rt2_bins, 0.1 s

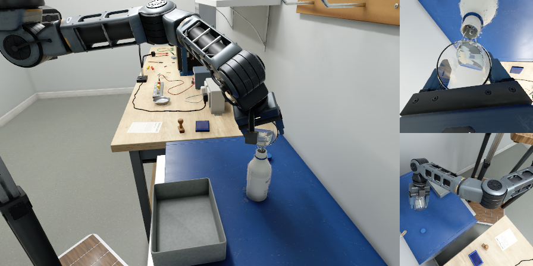R 573 -652 171, 58 -2 -82, -47 81 -35, 71. Camera 50 -873 484, 66 56 -50, 63 -77 -3

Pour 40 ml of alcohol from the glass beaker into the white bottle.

0 128 128 129 130 126 128 95
